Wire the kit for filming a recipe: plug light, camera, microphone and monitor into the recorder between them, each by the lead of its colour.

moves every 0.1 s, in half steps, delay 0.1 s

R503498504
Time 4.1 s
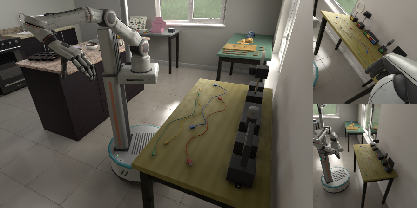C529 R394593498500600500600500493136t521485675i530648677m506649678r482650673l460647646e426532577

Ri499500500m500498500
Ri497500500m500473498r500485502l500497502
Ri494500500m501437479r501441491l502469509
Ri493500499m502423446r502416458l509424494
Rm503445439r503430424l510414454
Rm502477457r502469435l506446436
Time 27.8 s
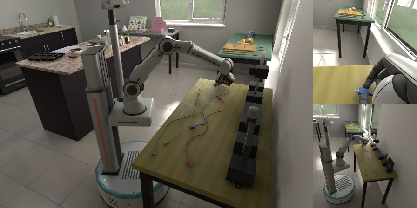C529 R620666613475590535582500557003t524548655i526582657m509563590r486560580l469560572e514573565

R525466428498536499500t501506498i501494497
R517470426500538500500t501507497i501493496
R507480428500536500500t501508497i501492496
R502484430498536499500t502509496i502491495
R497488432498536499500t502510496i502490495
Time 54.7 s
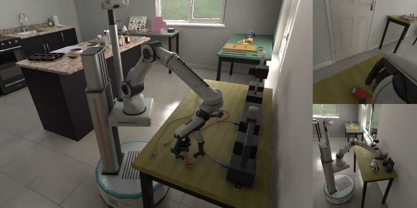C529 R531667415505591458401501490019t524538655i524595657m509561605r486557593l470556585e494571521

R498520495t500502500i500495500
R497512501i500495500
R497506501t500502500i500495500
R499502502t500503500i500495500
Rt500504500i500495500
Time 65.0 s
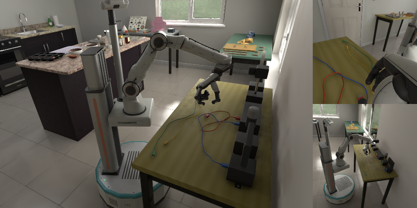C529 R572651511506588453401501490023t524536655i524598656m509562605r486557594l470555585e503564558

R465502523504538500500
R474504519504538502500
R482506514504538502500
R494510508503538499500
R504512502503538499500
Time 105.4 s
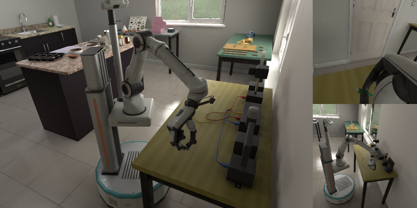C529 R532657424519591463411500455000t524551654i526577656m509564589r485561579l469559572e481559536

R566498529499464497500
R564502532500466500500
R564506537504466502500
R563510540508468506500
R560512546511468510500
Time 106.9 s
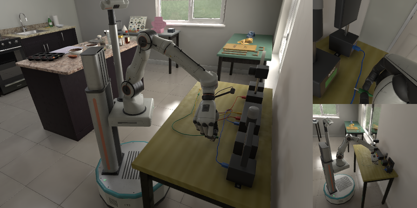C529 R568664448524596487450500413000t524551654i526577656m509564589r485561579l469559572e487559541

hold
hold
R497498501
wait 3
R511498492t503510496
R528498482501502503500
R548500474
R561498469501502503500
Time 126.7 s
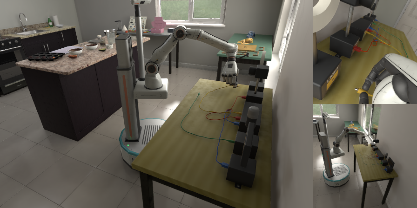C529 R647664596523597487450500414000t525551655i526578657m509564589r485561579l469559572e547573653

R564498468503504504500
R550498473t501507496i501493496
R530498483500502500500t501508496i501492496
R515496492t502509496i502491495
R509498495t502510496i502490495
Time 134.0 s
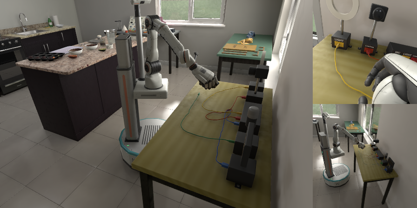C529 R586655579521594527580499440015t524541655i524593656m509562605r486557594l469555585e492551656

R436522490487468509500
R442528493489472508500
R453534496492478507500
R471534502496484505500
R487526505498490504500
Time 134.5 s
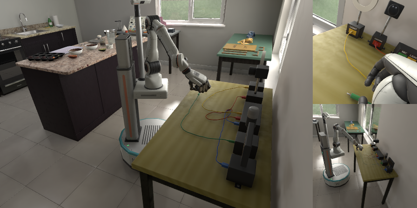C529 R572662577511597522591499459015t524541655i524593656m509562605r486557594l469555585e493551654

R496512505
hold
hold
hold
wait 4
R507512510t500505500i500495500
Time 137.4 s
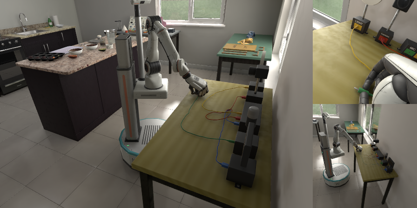C529 R573671580510597522592500460000t525551654i526578656m509561594r486558584l470558576e495551651

R521478488504514500500t501507497i501493496m500501497l500501497
R525472485506518496500t501508497i501492496r499502498l500501498
R529470480510524493500t501509496i501491495m500502498
R533468476514528493500t501510496i502490495r499502499
R532470473514532493500r500502499
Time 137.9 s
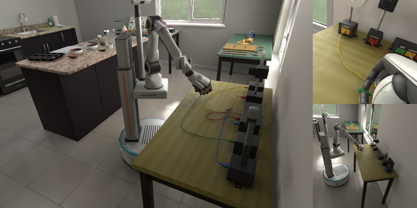C529 R581664576517595527584501445000t525552654i526578656m509563590r486560580l469559572e495551651

R531474472512532493500t501511495i502489494
R528478473508532493500
R527480471505534494500
R525482470504536497500
R525486470502536501500
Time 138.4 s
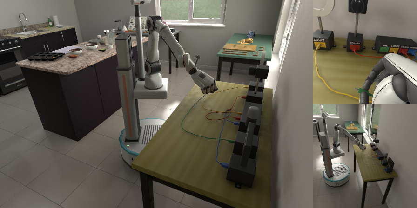C529 R590657567532590528560503420000t524552654i526578657m509564589r486561579l469559572e496552650

R523488469501536503500
R522490468499536502500
R520492467499534502500
R518494471499530502500
R518496471499530502500
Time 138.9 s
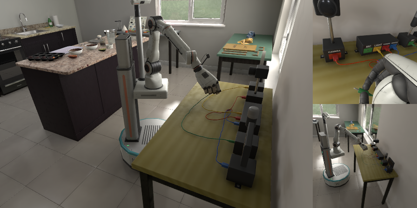C529 R597655558539590519532506405000t524552654i526578657m509564589r486561579l469559572e499552650

R514500471499528502500
R514500471500528500500
R513502467500532500500
R514504465500532500500
R513504462501534503500
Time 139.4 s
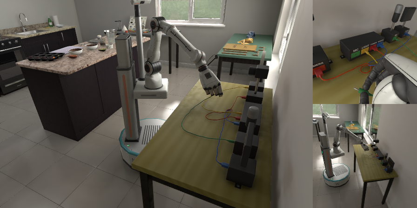C529 R601655549542590510507507401000t524552654i526578657m509564589r486561579l469559572e503553647

R514506460502536505500
R514508456500536509500
R513512453501534512500
R511514452503534512500
R511516452505534513500
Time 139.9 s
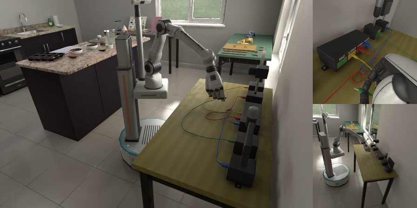C529 R604658537538593499475509404000t524552654i526578657m509564589r486561579l469559572e513557639

R510518454505530513500
R508520455504524511500
R504518462502518505500
R501514474501514503500
R498506486
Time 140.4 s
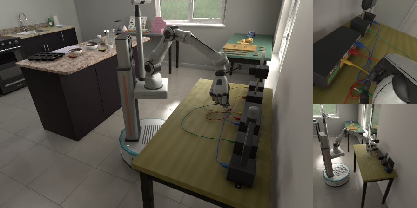C529 R606664525529596496453511412000t524552654i526578657m509564589r486561579l469559572e526567628

Rt502508497i501492496
Rt502505498i501495498
hold
hold
hold
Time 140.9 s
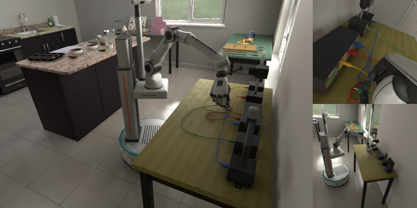C529 R606664523529596495451510413000t525551654i526578657m509564589r486561579l469559572e528568626

hold
R496496503
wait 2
R499498502
hold
R505498498
R516498490502500501500
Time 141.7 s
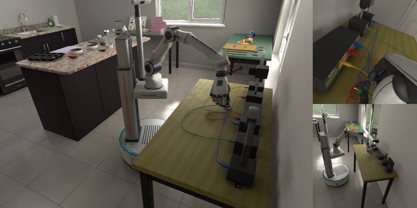C529 R606664524529596495451510413000t525551654i526578657m509564589r486561579l469559572e528568626

R534498480
R553496472503498504500i501494497
R556496471t501507497i501493496
R540498481501500503500t501508497i502492496
R522498490t501509496i502491495
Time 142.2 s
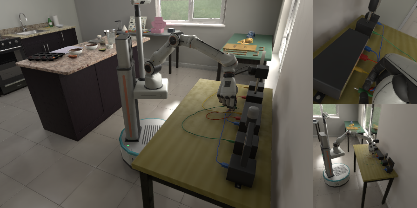C529 R616664518526596498451511413000t525551654i526578657m509564589r486561579l469559572e536578620

R511496496t501510496i502490494
R506496496t501509496i501490495
R505496498t501506498i501494497
R504496500t501505498i501495497
R504498500
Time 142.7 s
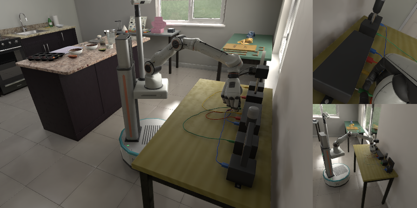C529 R620664516526597498451511413000t525552654i526578657m509564589r486561579l469559572e540582617

R505498498
Ri501494497
Rt502507497i502493496
Rt502508497i502492496
Rt502509496i502490495
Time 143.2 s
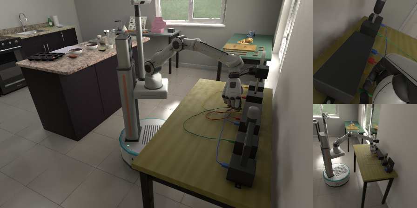C529 R621664515526597497451511413000t525552654i526578657m509564589r486561579l469559572e540583617

Rt502513494i502486492m500500501
Rt503518491i503482489
Rt503519491
Ri504482489
R502498501m500500499
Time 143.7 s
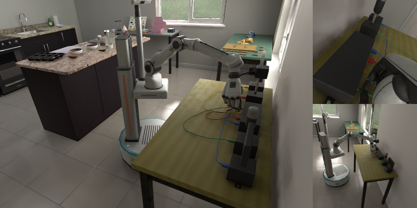C529 R621664515526597497451511413000t525553654i527578657m509564590r486561579l469559572e540583617

R504498500
R508498497500502500500
R511498496
R512498497
R514498498
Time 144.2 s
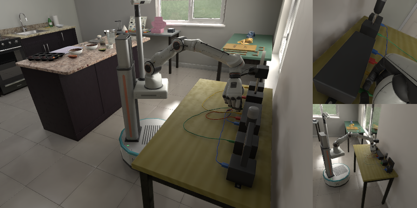C529 R622664515526597497450511414000t524553654i526578657m509564589r486561579l469559572e541585616

R517498497
R517498497
R517498497
hold
hold
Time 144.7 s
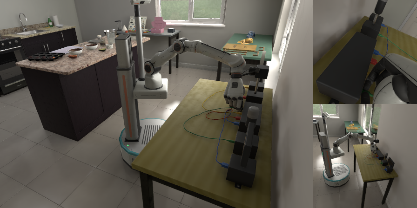C529 R624664514526596497450511414000t522553654i526578657m509564589r486561579l469559572e543587615

R506498501
R501500503
R498500504
R496500505
hold
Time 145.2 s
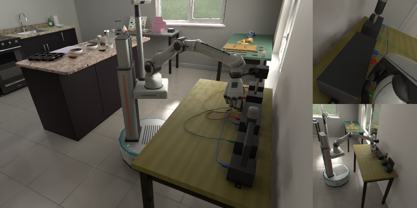C529 R624664514526596497450511414000t523553654i526578657m509564589r486561579l469559572e542585616

Rt504518491
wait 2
Rt502509496i502490495
R501500503499502497500t501500500i500499500
R501500503498502495500t500499500i500501500
R499500502498500495500t500498500i500502500
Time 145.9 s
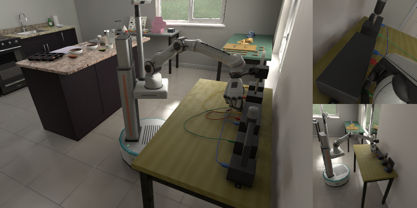C529 R624664514528596496450511414000t523552654i526579657m509564589r486561579l469559572e541585616

R499500502497500496500t500498500i500502500
R498498504497500496500t500497500i499502500
R493492506497500496500t501491500i498510499m500499506r500497504l501498504
R486482507495500496500t501486501i498517499m500499508r500495505l500498504
R474468512493500492500t500485501i498520499m500499508r500498508l501497508
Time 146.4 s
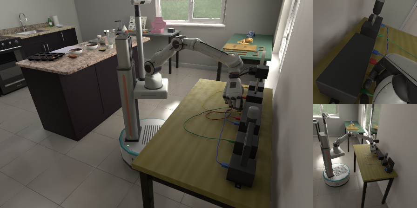C529 R623663515531595494450511414008t523545654i525586656m509563592r486559582l469558574e540582618

R466454517490500489500t499487504i498513502m500500509r500499505l500499505
R451442524488500488500t499494501m500500508r500500504l500500505
R442436530487498490500r500500503l500500502
R438436533491496496500t500500499m500500503r500500503l501500502
R436440534493496501500i500499500r500500503l501500502
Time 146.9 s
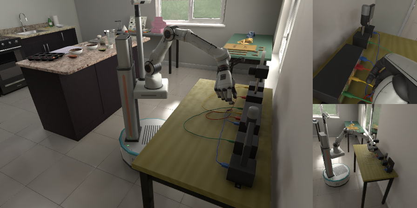C529 R612649520540590485452507412030t522531656i523603658m509562604r486557590l469556582e526566628

R434444533496498505500r500500503
R434444533496498505500r500500503l500499502
R442452530496498503500
R451462525497498501500
R462472520l501500500
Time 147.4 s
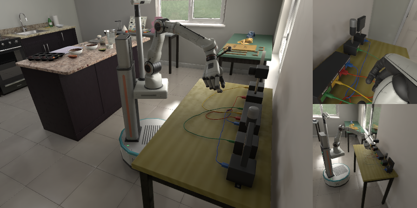C529 R596635528539590481455501411030t523531656i523602658m509562605r486557594l469555584e510556642

R472480513499500502500
R486490507
R495496502500500500500
hold
hold
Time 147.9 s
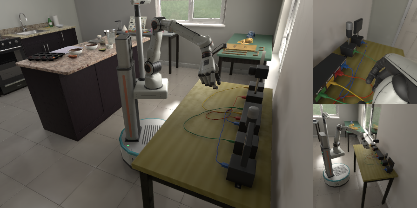C529 R591631530540590480455500411030t523531656i523602658m509562605r486557594l470556584e504553647

hold
hold
hold
hold
hold
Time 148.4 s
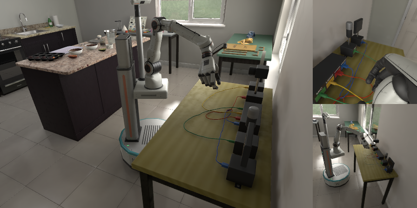C529 R591631530539590480455500411030t523531656i523602658m509562605r486557594l470556584e504553647

hold
hold
hold
hold
hold
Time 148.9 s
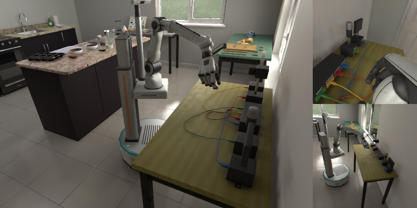C529 R591631530539590480455500411030t523531656i523602658m509562605r486557594l470556584e505553647

done
